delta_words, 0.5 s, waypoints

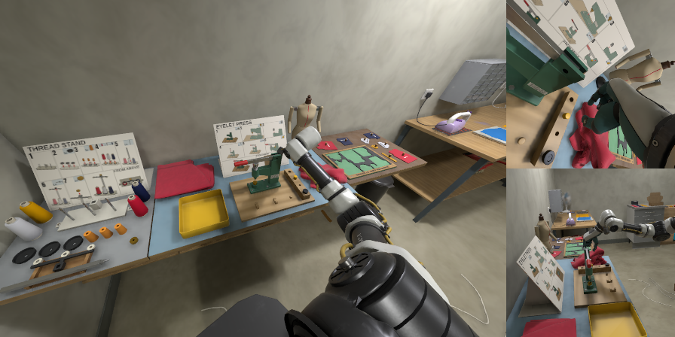R 212 503 646, 25 96 8, -24 -1 97, 13, tips 15 27 124, 15 67 125, 6 44 74, -10 40 66, -22 40 59. Base. Head -35 39. Camera 676, 1 65 76, 100 -1 0

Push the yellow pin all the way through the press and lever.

R right 16 down 97 away 5 tipaway 1 cw 1 tipright 5 close 1t500500500i499499501m500500500r500500499l501500499 B500500500
